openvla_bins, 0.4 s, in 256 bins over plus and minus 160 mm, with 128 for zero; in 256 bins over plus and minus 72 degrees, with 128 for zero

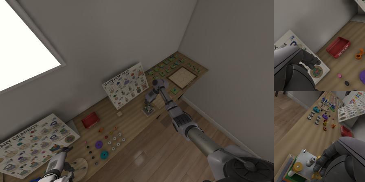R 114 106 883, -1 53 85, -85 44 -28, 12, tips 15 33 124, 22 61 125, 5 59 125, -11 40 65, -27 38 59. L -380 394 568, 0 53 85, 47 75 -47, 96, tips 15 12 123, 26 -105 124, 5 -106 125, -16 -106 122, -40 -102 103. Base. Head -28 58. Camera 910, 0 -53 -85

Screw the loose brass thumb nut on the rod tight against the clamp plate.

127 129 128 128 164 184 0 128 130 128 128 127 128 128 128 128 128 128 124 128 128 125 128 128 128 128 128 128 255 128 128 128 128 128 128 128 128 128 128 128 128 128 128 128 128 128 128 128 128
